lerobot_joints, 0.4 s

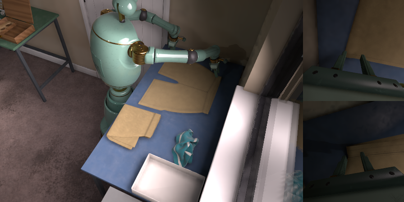R joints 95 34 -114 53 -118 75 -119, 654 -397 50, 19 -28 -94, -83 -56 0, 41. L joints 84 8 -92 74 107 -99 41, 517 8 45, 0 0 -100, -83 -56 0, 43. Torso joints 299. Base. Camera -472 -1266 1338, 33 54 -77, 85 -52 0
{"right_j1.pos": 95.3, "right_j2.pos": 33.7, "right_j3.pos": -113.9, "right_j4.pos": 53.2, "right_j5.pos": -118.3, "right_j6.pos": 74.8, "right_j7.pos": -119.0, "right_grip.pos": 37, "left_j1.pos": 84.4, "left_j2.pos": 8.5, "left_j3.pos": -92.1, "left_j4.pos": 74.1, "left_j5.pos": 107.5, "left_j6.pos": -98.5, "left_j7.pos": 40.7, "left_grip.pos": 39, "t1.pos": 298.8, "forward.pos": 0.0, "left.pos": 0.0, "turn_left.pos": 0.0}

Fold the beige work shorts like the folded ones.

{"right_j1.pos": 92.8, "right_j2.pos": 32.6, "right_j3.pos": -113.5, "right_j4.pos": 51.2, "right_j5.pos": -118.3, "right_j6.pos": 72.5, "right_j7.pos": -118.2, "right_grip.pos": 37, "left_j1.pos": 82.3, "left_j2.pos": 7.7, "left_j3.pos": -92.4, "left_j4.pos": 71.9, "left_j5.pos": 105.1, "left_j6.pos": -96.7, "left_j7.pos": 39.1, "left_grip.pos": 36, "t1.pos": 298.8, "forward.pos": 0.2, "left.pos": 0.1, "turn_left.pos": 0.0}
